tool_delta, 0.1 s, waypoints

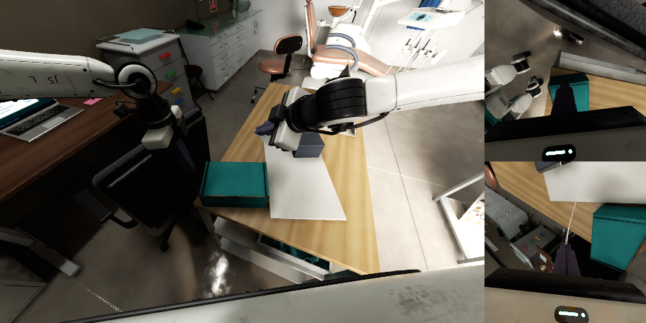R 56 313 387, -36 70 62, -31 54 -79, 0. L -160 383 306, 14 99 0, 1 0 100, 0. Base. Head -7 50. Camera 1332, 0 76 65, 100 0 0

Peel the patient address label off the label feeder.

R473541496494471484501 L490507503500499500501 B500500500 E500499
